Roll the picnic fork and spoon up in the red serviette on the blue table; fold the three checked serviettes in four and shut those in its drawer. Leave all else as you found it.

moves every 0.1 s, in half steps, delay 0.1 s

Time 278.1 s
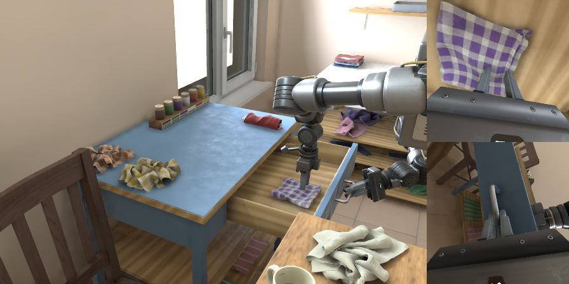C525 R613678523405526483471406516011e696646591 L584686548500600500550500586030e556583506

L502510500
L502510500
L504508497
R502500500500500500500 L502498500
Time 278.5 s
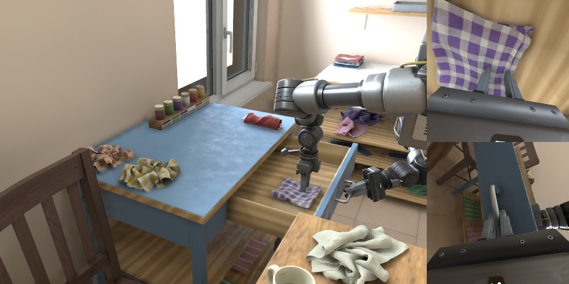C525 R613678523405526483471406516011e696646591 L584688548500600500550500586029e556584506

hold
hold
hold
L500500498
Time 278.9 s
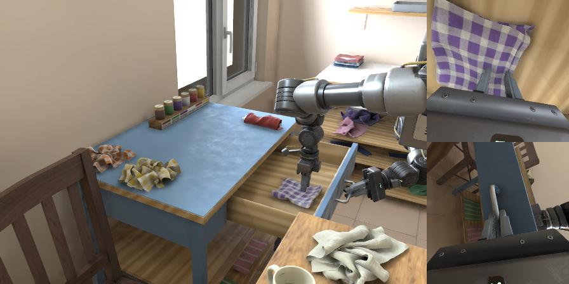C525 R613678523405526483471406516011e696646591 L584688548499600500550500586030e556584506

hold
L500492498
L497472496500498498500
L493450493
L481434485502500498500
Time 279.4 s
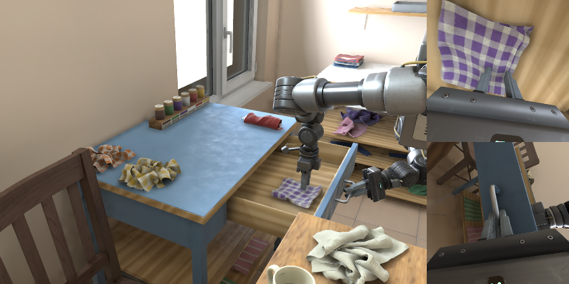C525 R613678523405526483471406516011e696646591 L584684547500600500550500587030e555583506

L468430475504500497500
L463428473504500497500
L463430473504500497500
L465430473504500497500
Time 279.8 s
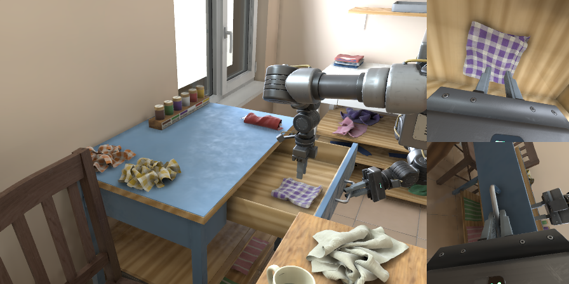C525 R613678523405526483472406516011e696646591 L577669542502600503550497587030e546572498

L470438476504500497500
L482464487
L495490497
hold
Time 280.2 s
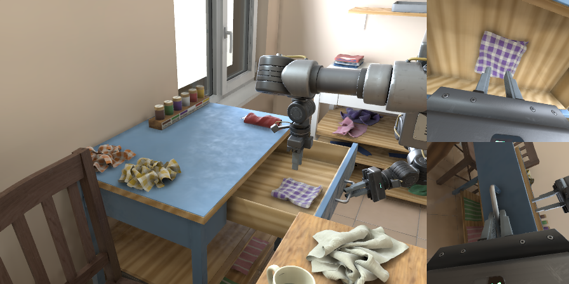C525 R613678523405526483472406516011e696646591 L572659538503600505550494587030e540563490

hold
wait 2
L498502500
hold
hold
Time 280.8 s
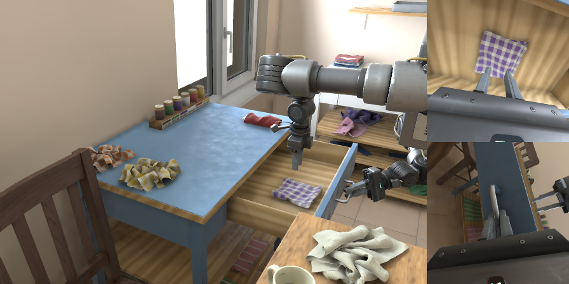C525 R613678523405526483471406516011e696646591 L572659538503600505550494587030e540563490

R502498500500500500525e500500500 L486470486498488500510e492470487
R504498499 L473440472496474501500
L466426465496468503500
R508498501 L468430464494470503500
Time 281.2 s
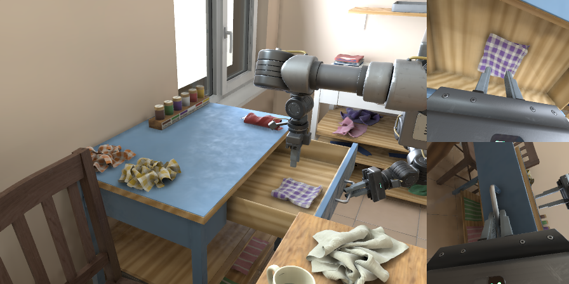C525 R613678523405526483471406516013e696646591 L569653536502600504542496591038e538558487

R523494505 L468430466494470501500e493426469
R542488508 L469434468494470501500e497422470
R552484510 L464452465496468501500e492448459
R550482508500500500494 L462476463498468500500
